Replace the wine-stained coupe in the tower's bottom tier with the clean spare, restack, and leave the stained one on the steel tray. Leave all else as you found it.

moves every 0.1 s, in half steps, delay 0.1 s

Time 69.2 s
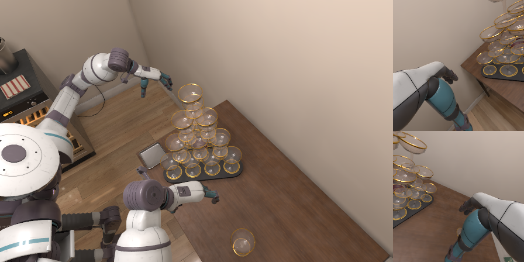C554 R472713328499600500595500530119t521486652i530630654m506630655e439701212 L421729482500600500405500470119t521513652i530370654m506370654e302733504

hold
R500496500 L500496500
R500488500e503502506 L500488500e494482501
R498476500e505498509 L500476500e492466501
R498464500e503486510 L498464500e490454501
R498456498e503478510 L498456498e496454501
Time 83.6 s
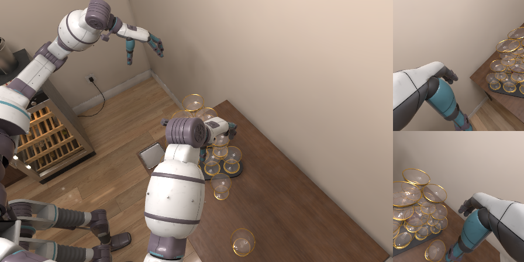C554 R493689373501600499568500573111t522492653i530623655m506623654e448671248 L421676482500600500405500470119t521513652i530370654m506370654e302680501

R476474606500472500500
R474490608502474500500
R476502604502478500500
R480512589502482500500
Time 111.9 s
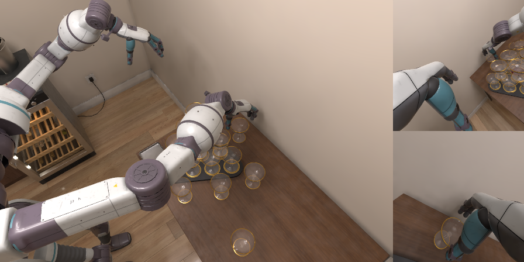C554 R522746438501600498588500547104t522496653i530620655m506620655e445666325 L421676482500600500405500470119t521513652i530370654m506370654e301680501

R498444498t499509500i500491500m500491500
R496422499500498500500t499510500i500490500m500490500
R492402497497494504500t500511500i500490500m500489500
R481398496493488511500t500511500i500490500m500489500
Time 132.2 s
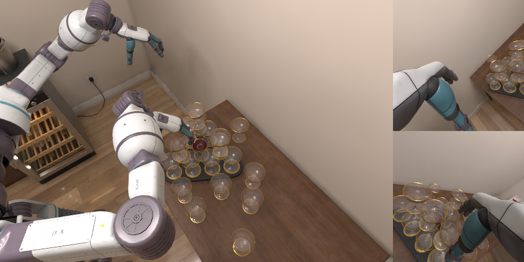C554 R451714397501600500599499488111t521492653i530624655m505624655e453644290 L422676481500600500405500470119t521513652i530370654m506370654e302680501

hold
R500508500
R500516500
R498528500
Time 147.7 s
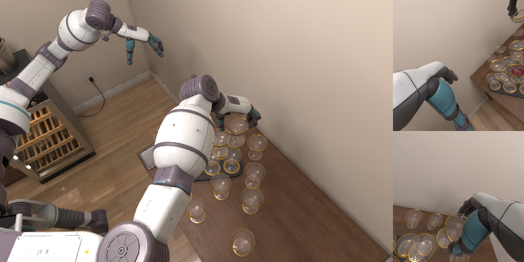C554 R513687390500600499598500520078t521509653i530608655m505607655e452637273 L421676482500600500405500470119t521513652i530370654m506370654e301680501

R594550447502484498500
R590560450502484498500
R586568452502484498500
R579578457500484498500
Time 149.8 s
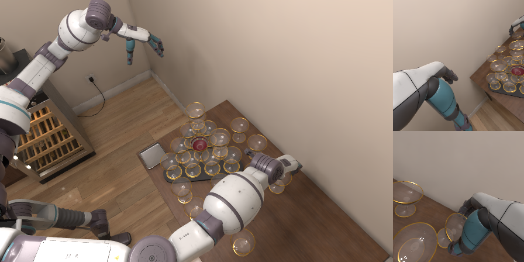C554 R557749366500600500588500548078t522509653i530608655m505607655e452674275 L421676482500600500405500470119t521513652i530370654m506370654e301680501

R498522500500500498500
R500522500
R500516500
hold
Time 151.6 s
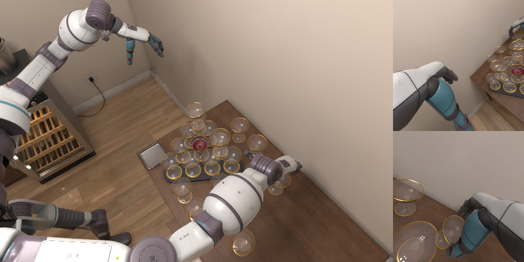C554 R557749366501600500587499549096t521499653i530617655m505615655e452675275 L421676482500600500405500470119t521513652i530370654m506370654e301680501

R500476500
Rt500501500i500499500
hold
hold
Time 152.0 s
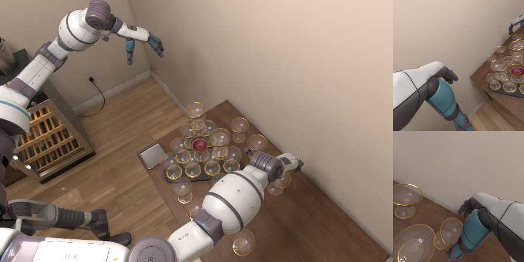C554 R557745366501600500588499548104t521496653i530620655m505620655e452672274 L421676482500600500405500470119t521513652i530370654m506370654e301680501

hold
R498484500t500503500i500497500m500497500
R496466501t500506500i500494500m500493500
R488436502t500509500i500491500m500490500
R474416503502496498500t500510500i500490500m500490500
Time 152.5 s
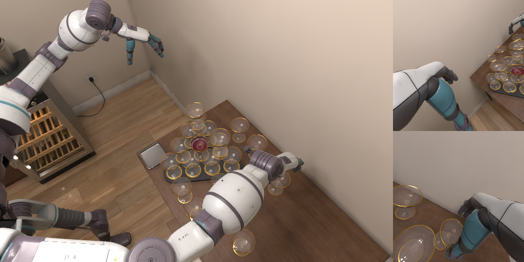C554 R556743366501600500588499548097t522499653i530616655m505617655e452671273 L421676482500600500405500470119t521513652i530370654m506370654e301680501

R449406509505492495500t500511500i500489500m500490500
R425418512507490493500t500511500i500489500m500489500
R405438515509490493500t500510500i500489500m500489500
R393456516509488493500t500509500i500490500m500489500e484476421
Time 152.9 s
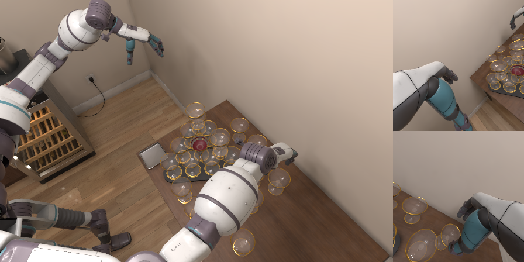C554 R547726368505600503586494552070t522512653i530602655m505603655e452663262 L421676482500600500405500470119t521513652i530370654m506370654e301680501

R386470519509486491500t500509500i500490500m500489500
R384478522509486491500t500509500i500489500m500489500
R382486520511484492500t500509500i500494500m500495500
R382486520511484492500t500500499i500498500
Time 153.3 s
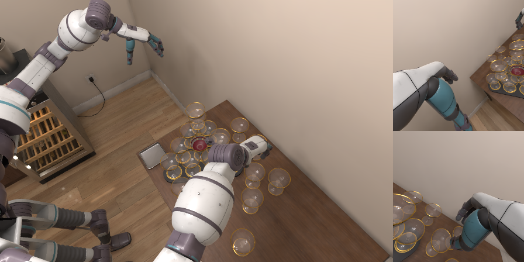C554 R528718371511599509581486557048t522522653i530591655m505591655e448660247 L421676482500600500405500470119t521513652i530370654m506370654e301680501

R382486520511484490500t500504499i500496499m500497499
R382486520511484490500t500502500i500499500m500498500
R384488520511484490500t500504500
R384492520509484491500t500501500i500499500m500499500
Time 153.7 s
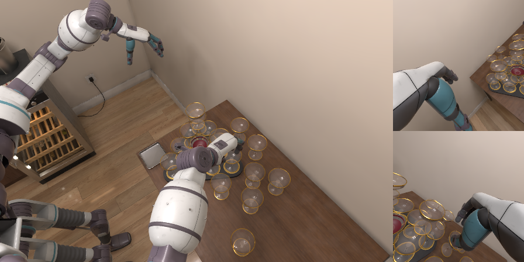C554 R502714376518597519572474565036t522529653i530584654m506585654e444663236 L421676482500600500405500470119t521513652i530370654m506370654e301680501

R382500522509484491500t500506499i500495499m500498499e487522476
R384510520509486491500t500501500i501500500m500501500e487528481
R388530519509486493500i500502500m500501500e488542485
R393546518509486493500e489556491
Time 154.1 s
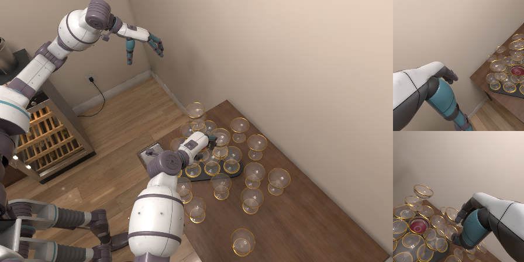C554 R479713380523593527563464569030t522533652i530582654m506584654e441668231 L421676482500600500405500470119t521513652i530370654m506370654e301680501

R411570516507488493500e485570496
R431584513507490493500
R459578508e475586497
R478562503502496500500e467600496
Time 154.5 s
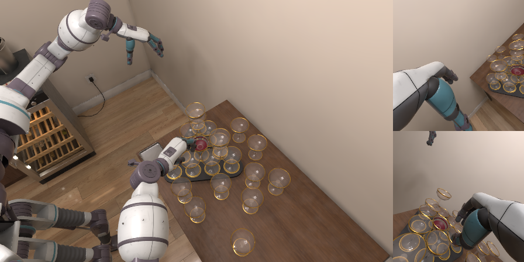C554 R460725384526590534555457572033t522531653i530585654m505585654e438681230 L421676482500600500405500470119t521513652i530370654m506370654e301680501

R492546503e457614498
R494544503e448624501
R494544501e440622504
R498542498e440610506
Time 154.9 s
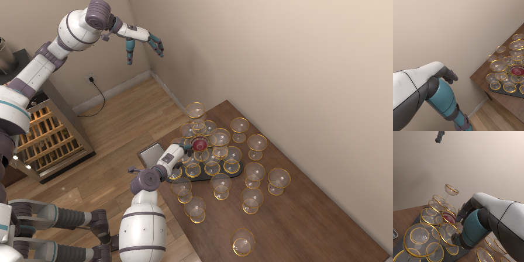C554 R457735384525590535553457573033t522531653i530585654m505585654e430702230 L421676482500600500405500470119t521513652i530370654m506370654e301680501

R500536500e448586507
Re468550504
R500506500
hold
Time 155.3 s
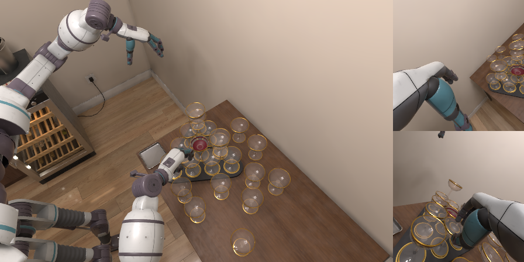C554 R456743384525590535554457573033t522531653i530585654m505585654e421719231 L421676482500600500405500470119t521513652i530370654m506370654e301680501

hold
R502508500e494512501
R502516500t500503500i500497500m500496500e482528504
R502530500t500504500i500496500m500495500e463552509
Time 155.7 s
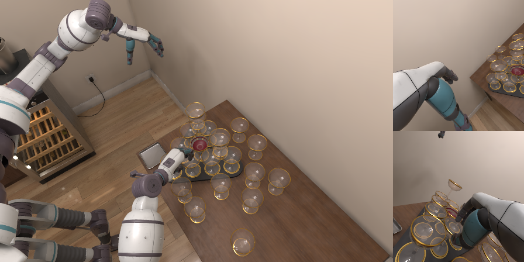C554 R457743384526590535553456572033t522531653i530585654m505585654e420720231 L421676482500600500405500470119t521513652i530370654m506370654e301680501

R502534502i500496500m500495500e451564513
R500534500t499503500i500496500m500495500e453558512
R500524500t499503500i500496500m500495500e467542508
Ri500496500m500495500e482522504
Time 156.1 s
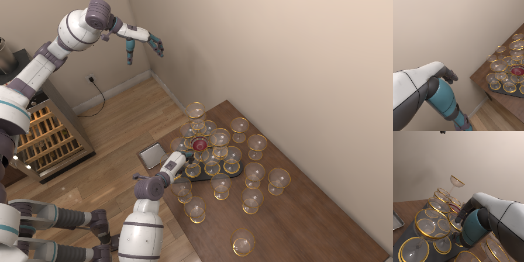C554 R457750384525590535554457572024t522535653i530580654m506579654e412731233 L421676482500600500405500470119t521513652i530370654m506370654e301680501

Rt500503500i500496500m500495500
Rt500503500i500496500m500495500
Rt500503500i500496500m500495500
Rt500503500i500496500m500495500
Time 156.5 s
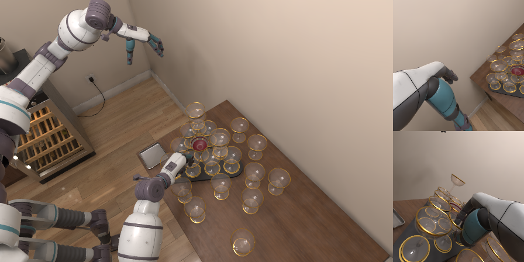C554 R457751384526590535553456572015t521539653i529575654m506573654e410734233 L421676482500600500405500470119t521513652i530370654m506370654e301680501

Rt500504500i500496500m500495500
Ri500496500m500495500
Rt500499500i500495500
Ri500495500m500500499
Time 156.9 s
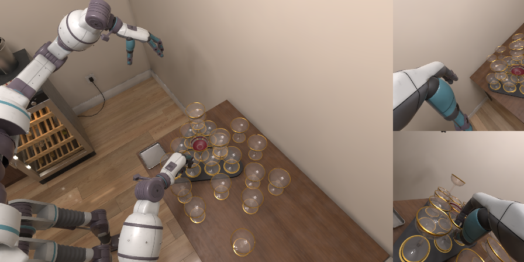C554 R457751384526590535554456572006t521542653i529570655m505567655e410734233 L421676482500600500405500470119t521513652i530370654m506370654e301680501

Rt500501500m500499499
Rt501509498i500497498m501496498
Rt501514496i500495497m501494498
hold
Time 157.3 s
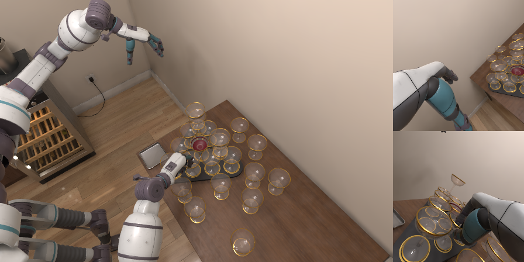C554 R457751384526590535554456572003t522542653i529565654m506566654e410734233 L421676482500600500405500470119t521513652i530370654m506370654e301680501

R500500500t501513496i500493497m500495498
Rt501516495i500491496m500494497
R500492500t501517494i500490496m500493497
R500476500
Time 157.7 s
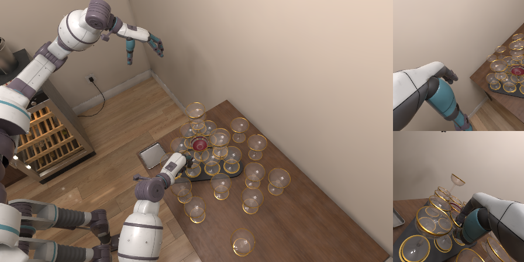C554 R457751384526590535554456572000t522545652i530565653m506565654e410734233 L421676482500600500405500470119t521513652i530370654m506370654e301680501

R500448500
R500418500i499490496
R498394500t501518494i499489496m501492496
R500382500t501521493i499488495m501491496
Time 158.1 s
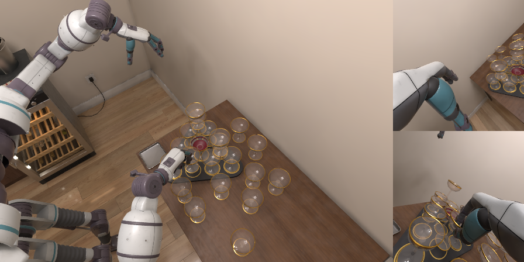C554 R457739384526590535554456572000t522545652i530565653m505565654e414730234 L421676482500600500405500470119t521513652i530370654m506370654e301680501

R515386490t502523491i499486494m501490495
R537400477500504500500t502525490i499485493
R565428459500506500500
R588458446500508500500
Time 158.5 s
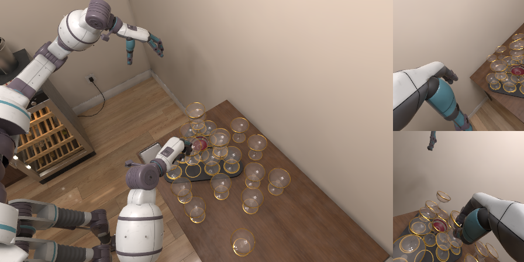C554 R462718381526590535555456571000t522545652i529565653m506564654e423720235 L421676482500600500405500470119t521513652i530370654m506370654e301680501

R601482438500510500500
R602492436502510500500e493474461
R601494438502510500500
R603496438500512498500
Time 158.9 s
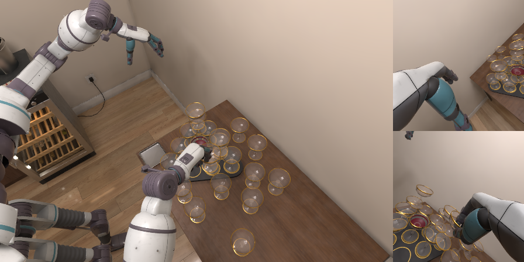C554 R482714369528590533559456568000t522545652i529565653m506564654e424712227 L421676482500600500405500470119t521513652i530370654m506370654e301680501

R603494438500512498500
R601496438500512500500
R600494436502512500500
R602496436500512498500
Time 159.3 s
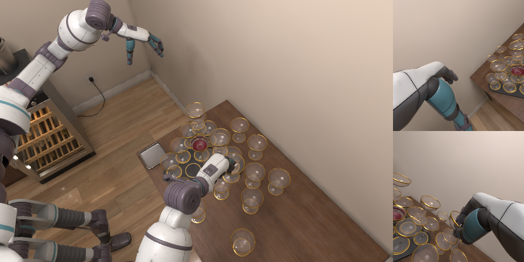C554 R503713357530590531565457563000t522545652i529565653m506564654e424707222 L421676482500600500405500470119t521513652i530370654m506370654e301680501

R600496436500512498500
R601496438500512498500
R601496438500512500500
R601500438500510500500
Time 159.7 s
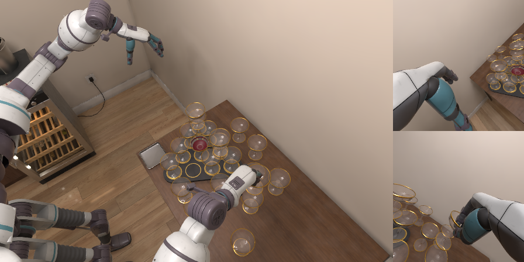C554 R523713344533590528569457558000t522545652i529565653m506564654e425702220 L421676482500600500405500470119t521513652i530370654m506370654e301680501

R595518443502510498500
R580548451500508498500
R556582466500506498500
R528602482e490518501
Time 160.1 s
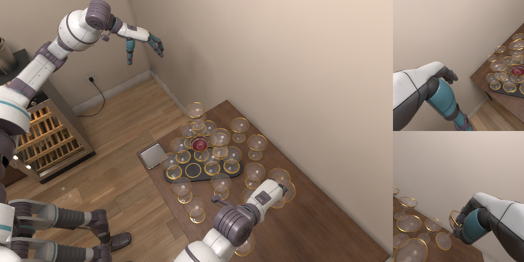C554 R542719333534590526573457554000t522545652i529565653m506564654e427700221 L421676482500600500405500470119t521513652i530370654m506370654e301680501

R505616495t501524491i500486494m501489494e486524500
R498612500e490518499
R496598503e496514503
R500570500e498510502
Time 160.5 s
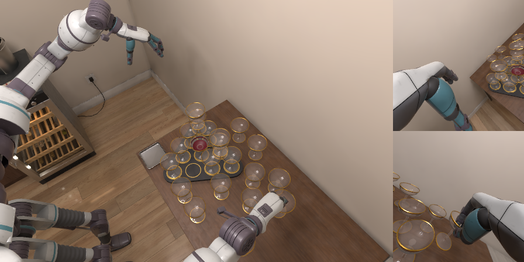C554 R544741331535590526573457553000t522545652i528565653m506564654e425704222 L421676482500600500405500470119t521513652i530370654m506370654e301680501

R500536502
R498516500
hold
hold
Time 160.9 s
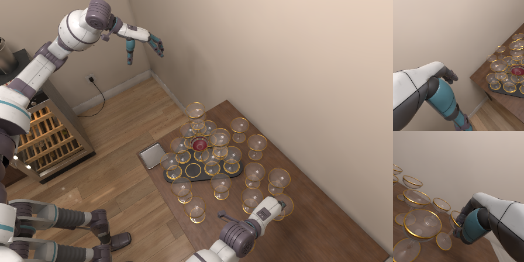C554 R544749331535590526573456553000t522545652i528565653m506564654e424706222 L421676482500600500405500470119t521513652i530370654m506370654e301680501

hold
R498502502
R497504506498500498500
R495510509494500499500
R495512509494500499500
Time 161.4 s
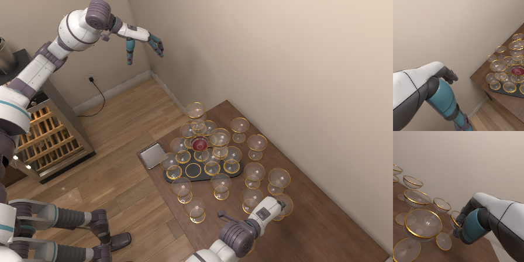C554 R543749332535590526573456553000t522545652i528565653m506564654e424706222 L421676482500600500405500470119t521513652i530370654m506370654e301680501

R497518504494500499500
R498522502
R500518500498500498500
R500512500
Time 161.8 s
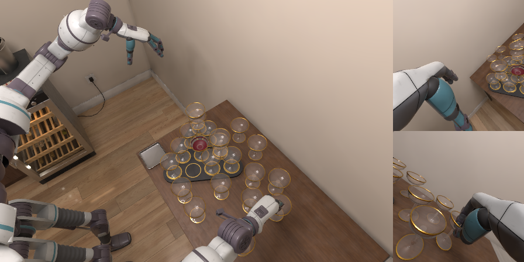C554 R543753333536591522572458555000t522545652i528565653m506564654e424708224 L421676482500600500405500470119t521513652i530370654m506370654e301680501

hold
hold
hold
R500500500t501518494i501489496m500492496
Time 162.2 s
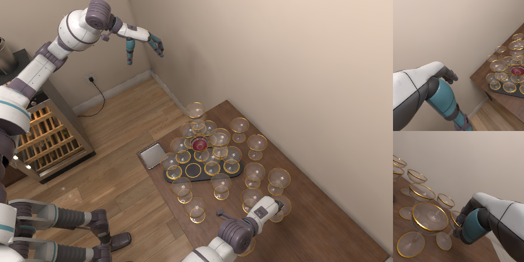C554 R543754333536591522572458555000t522545652i528565653m506564654e424708224 L421676482500600500405500470119t521513652i530370654m506370654e301680501

R500500500500498500500t500506498i500496498m500497498
Rt500499500i499500500m501500500
Ri499501500m500501500
Ri500501500m500501500
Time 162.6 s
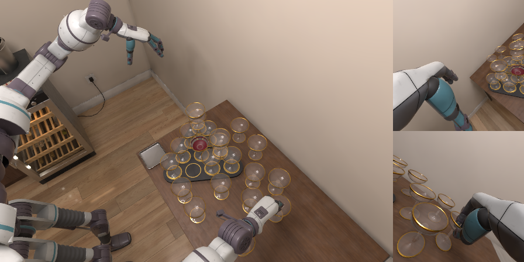C554 R543754333536591522572458556002t522543653i528566654m507565654e424708224 L421676482500600500405500470119t521513652i530370654m506370654e301680501

R500498500t500500499m500501500
R500486500t500498500i500503500m500503500
R498468500t500493500i500509500m500509500
R487446512500498500500t500489500i501512500m500514500
R473430526500496500500t500489501i501513501m500514500
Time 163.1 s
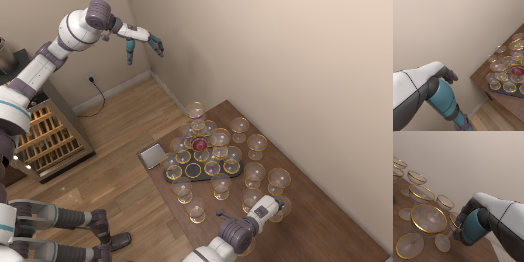C554 R543751333536591522572458556009t522540653i528571654m506570654e425707224 L421676482500600500405500470119t521513652i530370654m506370654e301680501

R451432545500494500500t500492501i501510501m500511500
R435442561500490502500t500497500
R427450570500488502500
R429448572502486502500t500501500
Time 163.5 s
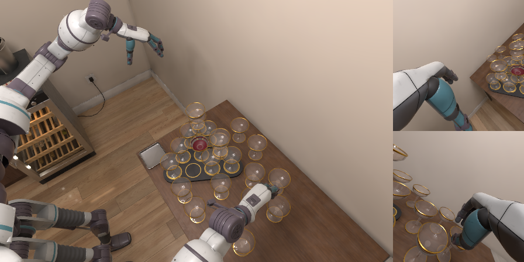C554 R536740339536590523570458558034t521530653i529584655m506584654e425704222 L421676482500600500405500470119t521513652i530370654m506370654e301680501

R427450570502486502500
R427450570502486502500
R427450570500484502500
R429450570500484502500
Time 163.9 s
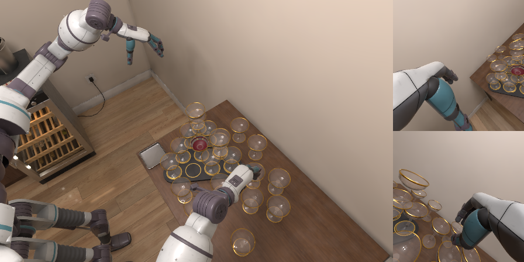C554 R519728355532590528564457564035t522530653i529585655m506586655e427703224 L421676482500600500405500470119t521513652i530370654m506370654e301680501

R429448570502484502500
R427452572502484502500
R427454572502484502500
R425458573502484502500
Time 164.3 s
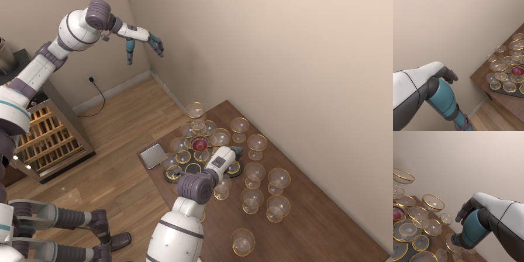C554 R504718370529590532557457570035t522530653i529585655m506586655e431701229 L421676482500600500405500470119t521513652i530370654m506370654e301680501

R421466575502484502500
R421474575502484500500
R421490577500484502500
R423508577500486502500
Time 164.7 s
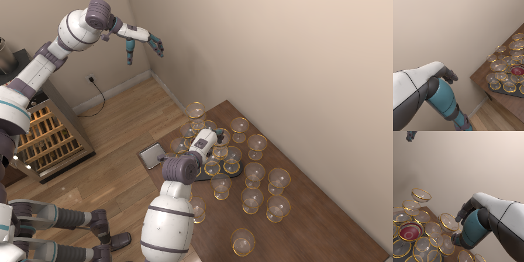C554 R488710385525590536549456576035t522530653i529585655m506586655e435701237 L421676482500600500405500470119t521513652i530370654m506370654e301680501

R429534572502488502500
R437562561502490500500
R453588545502490500500
R470598530
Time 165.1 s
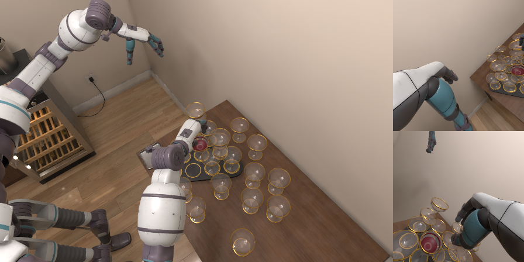C554 R473717400521590538542457579035t522530653i529585655m506586655e436707247 L421676482500600500405500470119t521513652i530370654m506370654e301680501

R482606517500496502500
R491598507e468552502
R496576503
R500550500
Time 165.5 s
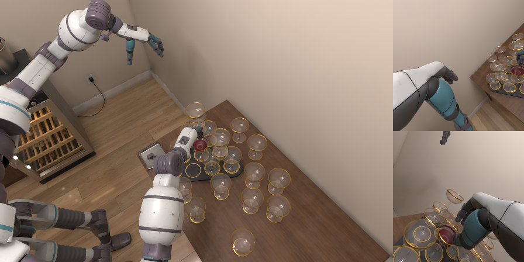C554 R469736404519590539540457581035t522530653i529585655m506586655e431717249 L421676482500600500405500470119t521513652i530370654m506370654e301680501

R500522500
hold
hold
hold
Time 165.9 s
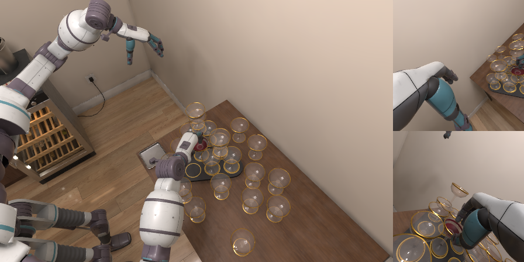C554 R468743404519590539540456581035t522530653i529585655m506586655e428721249 L421676482500600500405500470119t521513652i530370654m506370654e301680501

hold
R498506500t500504500i500496500m499496500
R498514502t500506500i500494500m499495500
R496528503i500494500m500495500
R498536502t500505500i500494500m500495500
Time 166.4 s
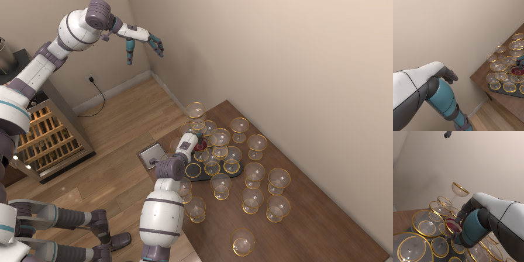C554 R468745404519590539540456581026t522535653i529581655m505582655e428721249 L421676482500600500405500470119t521513652i530370654m506370654e301680501

R498536500t500504500i500494500m500495500
R500524500t500504500i500494500m500495500
Rt500505500i500494500m500495500
Rt499505500i500494500m500495500
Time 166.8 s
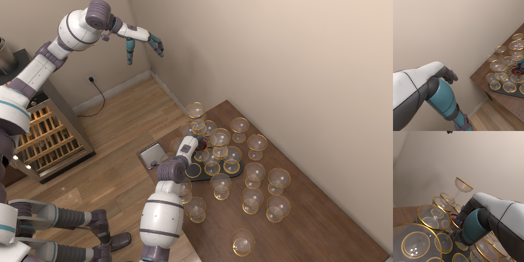C554 R468751405519590539540456581014t522540653i529573655m506576655e426724249 L421676482500600500405500470119t521513652i530370654m506370654e301680501

Rt499500500i500493500m500495500
R500502500i500494500m500495500
Rt500498500m500495500
Rm500494500
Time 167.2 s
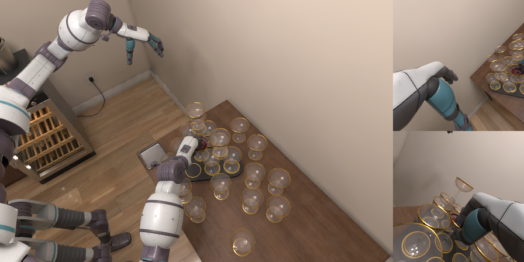C554 R468751405519590539540456581007t521541654i529566655m506569655e426724249 L421676482500600500405500470119t521513652i530370654m506370654e301680501

Rt501511497i500492497m500498498
Rt502522493i500486494m501496497
Rt503529489i499481491m501494496
Ri499483492m501492496
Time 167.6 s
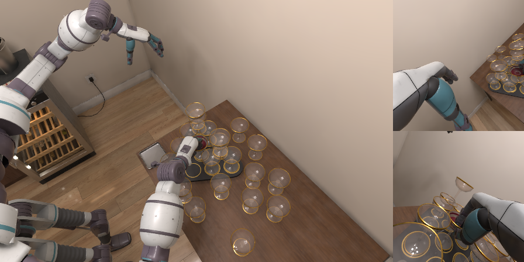C554 R468751405519590539540456581001t521544653i530563654m506567654e426724249 L421676482500600500405500470119t521513652i530370654m506370654e301680501

Rt504526490i500483492m500491495
hold
R500498500
hold
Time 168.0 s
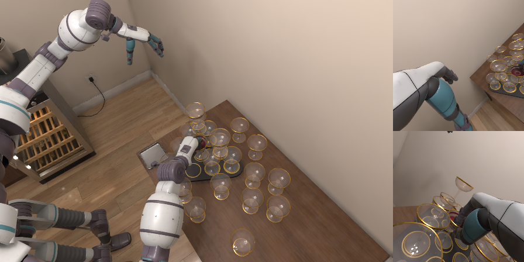C554 R468751405519590539540456581000t522544653i533562654m506567654e426724249 L421676482500600500405500470119t521513652i530370654m506370654e301680501

hold
hold
R500484498
R500464498
R500430500
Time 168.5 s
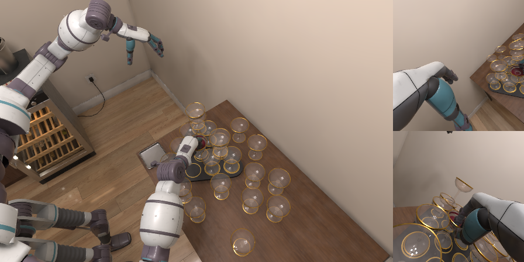C554 R468749404519590539540456581000t522544653i533561654m506567654e426724249 L421676482500600500405500470119t521513652i530370654m506370654e301680501

R498406502
R498386500
R492382499t504527490
R470392502500496500500
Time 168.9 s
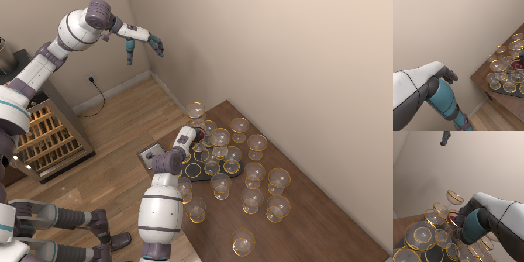C554 R468730404519590539540456581000t522544653i533561654m506567654e431717249 L421676482500600500405500470119t521513652i530370654m506370654e301680501

R440412504500490500500
R410444506500486500500
R392472506500484500500
R382490508500482500500
